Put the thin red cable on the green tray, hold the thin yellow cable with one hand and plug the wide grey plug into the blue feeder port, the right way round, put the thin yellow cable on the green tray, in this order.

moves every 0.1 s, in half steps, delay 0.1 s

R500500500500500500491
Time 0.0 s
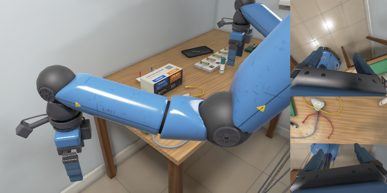C534 R594613476499600502559499580094e630577407 L453613345494600504484495599094e534565324

R481494493503494508500 L505488508506502506500
R447488480507486519481 L514468521517502515500
R430484471508482525500 L520458528522504522500
R426482468510482527472 L520454530522504524500
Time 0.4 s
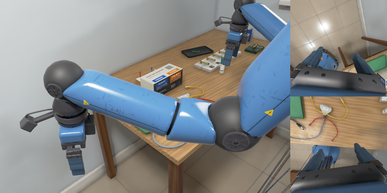C534 R584611472487599505552502585083e632577405 L455607349484598515487483598094e540569322

R424480470510482529500 L522454532524504524500
R424482470510480529488 L520454532524504524500
R422482470510480527500 L520454532522504522500
R422480470510480527491 L520454532522504522500
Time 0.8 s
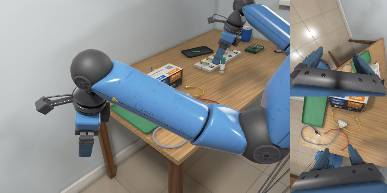C534 R567606466466594510538504592056e635577402 L460596356468589532494465593094e551573320

R424480468508480529500 L520454532524504524500
R424480468508480529490 L520452532524506524500
R424478468510480529500 L522452530524506522500
R424478466510480529491 L522452530524504522500
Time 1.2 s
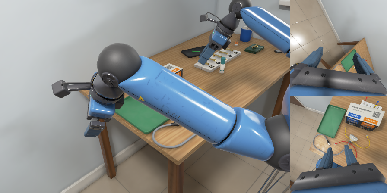C534 R550602459446584509523504597037e637577401 L465586363454575548505448585094e562576317

R424478466510480529500 L516464521517502517500
R424478468510482529500 L505484510507502509500
R444484478506486521500
R475492490503494510500 L498502500
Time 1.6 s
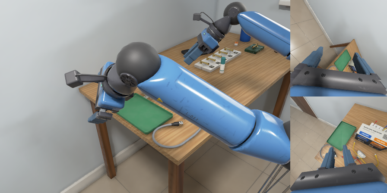C534 R535598452431572506509500600028e637577402 L467581366449567555511442581094e566577316

hold
hold
hold
R502500500
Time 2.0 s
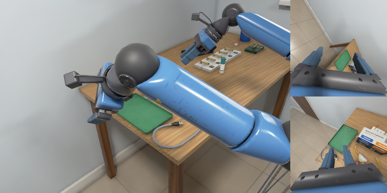C534 R534597452430571506509500600028e637577402 L467581366449567555511442581094e566577316

hold
B499497502
B497491505
B494486509
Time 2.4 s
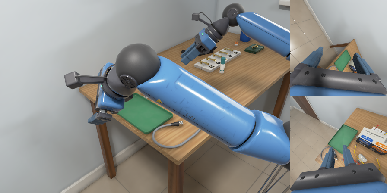C534 R534598452430571506508500600028e638577403 L467582366449567554510442581094e568577317

B492481512
B490475515
B488470518
B486467521
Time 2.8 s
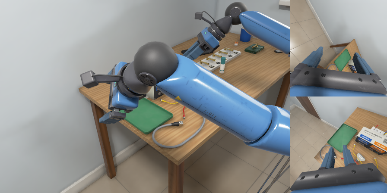C534 R539598455429571503504500600028e645577411 L476581366447567552507442581094e579577322

B486463523
B485460525
B483457527
B482455529
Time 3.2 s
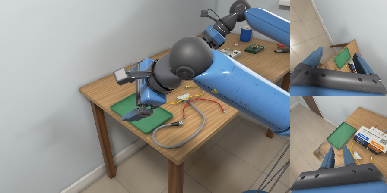C534 R545598461429571497496500600028e655577425 L490581367443567548500442581094e596577331

B482453530
B482453530
B482453529
B482453529
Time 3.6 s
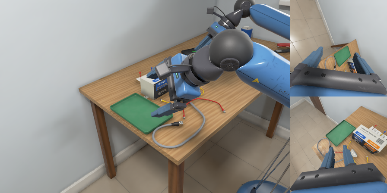C534 R553597469430571491487500599028e665577443 L507581370438567542493442581094e615577344

B482454529
B483457527
B484459525
B485462524
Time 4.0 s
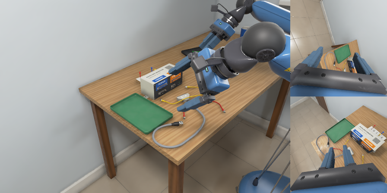C534 R559598476431571485478500598028e673577460 L521581374435567537486442580094e631577357

B487466522
B488470519
B490475516
B492480513
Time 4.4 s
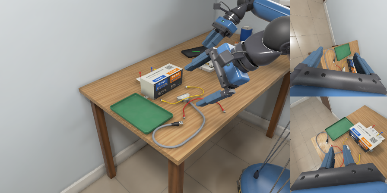C534 R563598482432571480472500596028e677577473 L532581378433567532481442579094e642577367

B494485509
B495490506
hold
hold
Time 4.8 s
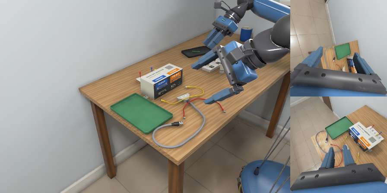C534 R565598484432571479470500595028e679577477 L535581379432567531479442579094e646577371

hold
hold
hold
hold
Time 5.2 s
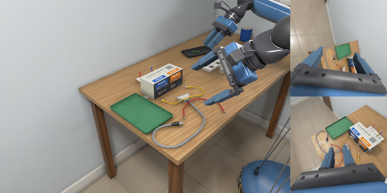C534 R564598483432571479470500595028e679577477 L534581378432567531479442579094e646577370

hold
hold
hold
hold
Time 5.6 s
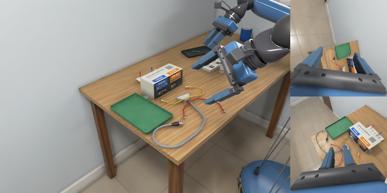C534 R564598484432571479470500596028e679577477 L535581379432567531479442579094e646577371

L500502500
R500508500e500508500 L500508500e500508500
R502518500e500518500 L500516500e500518500
R502526500e500528500 L500526500e498528500
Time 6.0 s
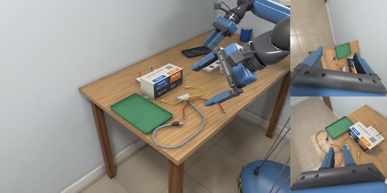C534 R564600483432571479470500595028e679579477 L535583378432567531479442579094e646579371

R500534500e500536500 L500534500e500536500
R498544500e500540500 L500544500e502540500
R498550500e502540500 L500550500e504540500
R500546500e502540500 L500546500e504540500
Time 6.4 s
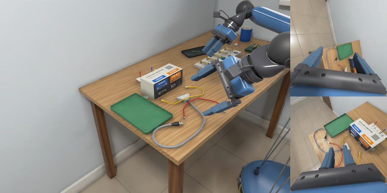C534 R564610483432571479470500595028e679587477 L535593378432567531479442579094e646587371

R502540500e502540500 L500540500e502540500
R502538500e500540500 L502538500e500540500
R500540500e500540500 L502540500e500540500
R500538500e500540500 L500538500e500540500
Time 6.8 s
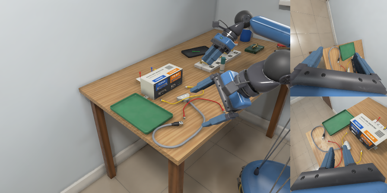C534 R564619484432571479470500596028e679596477 L535602378432567531479442579094e647596371

R500538500e500540500 L500538500e500540500
R500538500e500540500 L500538500e498540500
R500538500e500540500 L500540500e500540500
R500540500e500540500 L500540500e500540500
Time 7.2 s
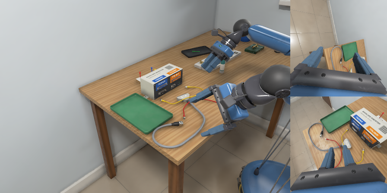C534 R564628484432571479470500596028e679605477 L535611378432567531479442579094e647605371

R500538500e500540500 L500538500e498540500
R502538500e500540500 L500538500e498540500
R500538500e500540500 L500538500e500540500
R500540500e500540500 L500540500e500540500
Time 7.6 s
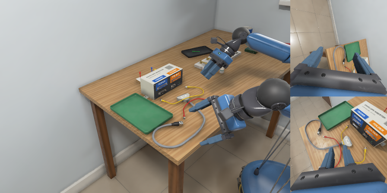C534 R564637484432571479470500596028e679614477 L535620378432567531479442579094e647614371

R500540500e500540500 L500540500e500540500
R500540500e500540500 L500540500e500540500
R500538500e500540500 L500538500e500540500
R500538500e500540500 L502538500e500540500
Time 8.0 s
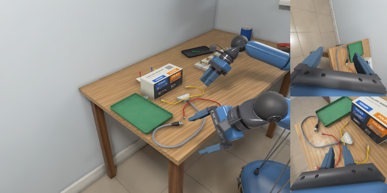C534 R564646484432571479470500596028e679623477 L535630378432567531479442579094e647623371

R500536500e500540500 L500534500e498540500
R500528500e498540500 L500528500e494540500
R500516500e498530500 L500518500e496528500
R500506500
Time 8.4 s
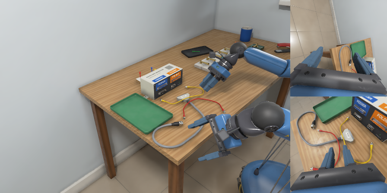C534 R564652484432571479470500596028e679632477 L535636378432567531479442579094e646631371

hold
R502502500
hold
hold
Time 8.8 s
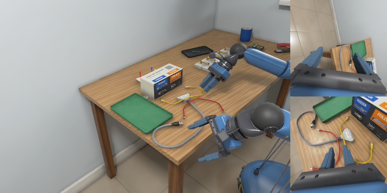C534 R564652484432571479470500595028e679631477 L535636378432567531479442579094e646631371

R486522495500512500495
R475544490500524500492
R477548490500524500500
R483544493500518500500
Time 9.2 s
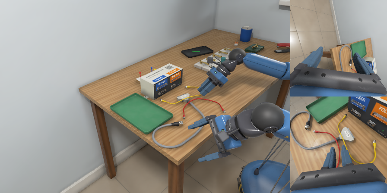C534 R560660482430571488483500599020e679631478 L535636378432567531479442579094e646631371

R488538495500510500500
R494530500
R498516500
hold
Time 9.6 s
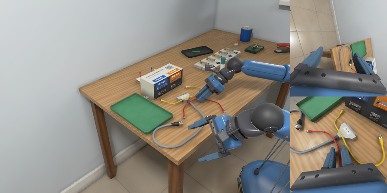C534 R559666482430571491488500599020e679632478 L535636378432567531479442579094e646631371

R500502500
R500502500500500500480
hold
hold
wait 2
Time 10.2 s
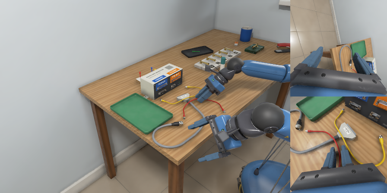C534 R559666482430571491488500599008e679631478 L535636378432567531479442579094e646631371

hold
hold
hold
R498466500 L500500500521480492500
R496428500 L500500500542460481500
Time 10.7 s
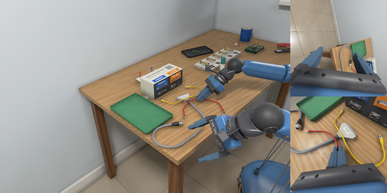C534 R559665481430571491488500599004e679632478 L535636378432567531477440577094e646631371

R488412495500496500500 L500500500546454477500
R481410493500494500500 L500500500546454479500
R473410490500492500500 L500500500546454479500
R467410487500490500500 L500500500548454478500
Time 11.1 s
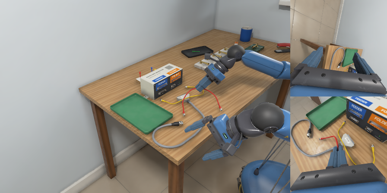C534 R555646480430571489485500599004e669632479 L535636378432567531445426538094e646631371

R461416487500488500500 L500498500548454478500
R457424489500490500500 L500500500546454479500
R449434490500492500500 L500500500546454479500
R438446491500492500500 L502500500548454480500
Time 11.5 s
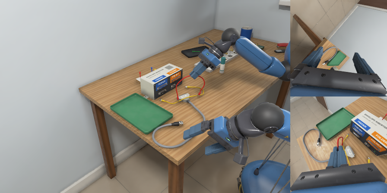C534 R546628478431571484477500597004e650630481 L535636378432567531428432488094e646631371

R428462493500492500500 L500498500548454480500
R420474494500492500500 L500500500546454477500
R412484497500494500500 L500500500546456477500
R406492499500496500500 L500500500548454480500
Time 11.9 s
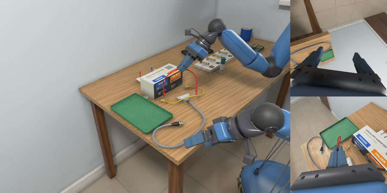C534 R529620476433571480471500596004e631624483 L535636378432567531431457441094e646631371

R404498499500496502500 L500500500548454480500
R404498499500496502500 L500498500546454477500
R404498499500496502500 L500498500546454477500
R406498499500496502500 L500500500548454480500
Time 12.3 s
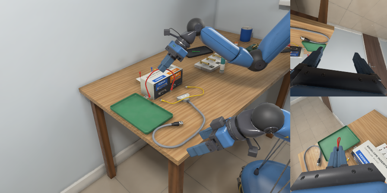C534 R508619476434571477468500595004e615614484 L535636378432567531454495411094e646631371

R412498499500496500500 L500500500548454480500
R420498500500496500500 L502500500546454479500
R430498501 L502500500546456479500
R442498500500498502500 L500498500548456478500
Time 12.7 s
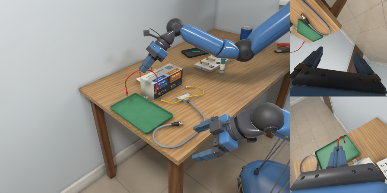C534 R488619476435571475464500593004e601601485 L535636378432567531490533406094e646631371

R452500500500498502500 L500498500548454478500
R460500501 L500500500544456481500
R472500502 L502500500527474488500
R482500501500498500500
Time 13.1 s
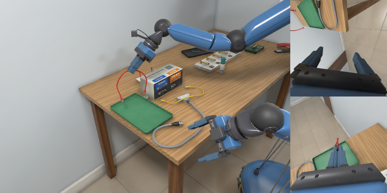C534 R478619476434571474463500593004e594592485 L535636378432567531526561425094e646631371

hold
hold
hold
hold
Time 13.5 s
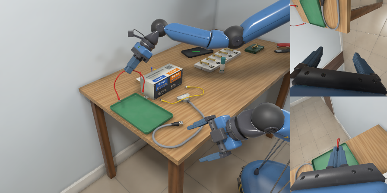C534 R476619476435571473462500593004e593590485 L535636378433567532527562426094e646631370

hold
hold
hold
hold
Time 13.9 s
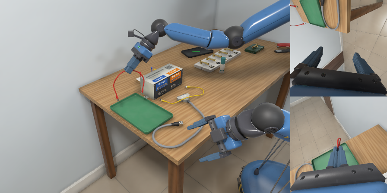C534 R476619476435571473462500593004e593590485 L535636378433567532527562426094e646631370

hold
hold
hold
hold
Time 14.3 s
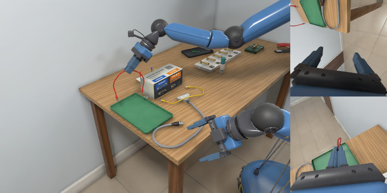C534 R476619476435571473462500593004e593590485 L535636378433567532527562426094e646631370

hold
R498504500 L500500500502496498500
R496530500 L500500500521480492500
R496558500 L500498500539462483500
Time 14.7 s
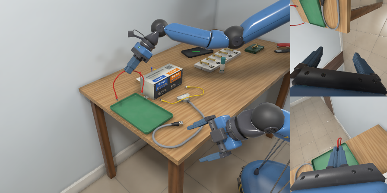C534 R476620476435571473462500593004e593590485 L535636378433567531530564429094e646631371

R502570494500498500500 L500500500546454479500
R511564485 L500500500546454479500
R524554470500496502500 L500500500546454477500
R539544459502492502500 L500498500548454478500
